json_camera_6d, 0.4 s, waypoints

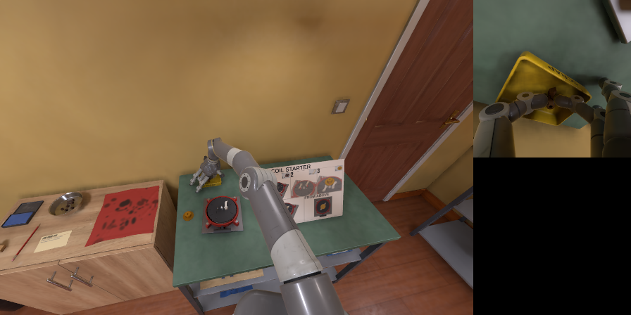R -175 136 1109, -26 68 68, -71 35 -62, 11, tips 0 -19 157, 30 94 177, 0 15 160, -30 95 176. Base. Camera 851, 0 -75 -66
{"arm": {"position": [-0.175, 0.136, 1.109], "rotation": [0.657, 0.643, -0.394, -0.707, 0.346, -0.617], "gripper": 0.011, "thumb": [0.000, -0.019, 0.157], "index": [0.030, 0.094, 0.177], "middle": [0.000, 0.015, 0.160], "ring": [-0.030, 0.095, 0.176]}, "base": [0.000, 0.000, 0.000]}

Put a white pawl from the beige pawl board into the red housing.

{"arm": {"position": [-0.175, 0.136, 1.109], "rotation": [0.657, 0.643, -0.394, -0.707, 0.345, -0.617], "gripper": 0.021, "thumb": [0.000, -0.024, 0.157], "index": [0.030, 0.121, 0.160], "middle": [0.000, 0.021, 0.159], "ring": [-0.030, 0.123, 0.159]}, "base": [0.000, 0.000, 0.000]}
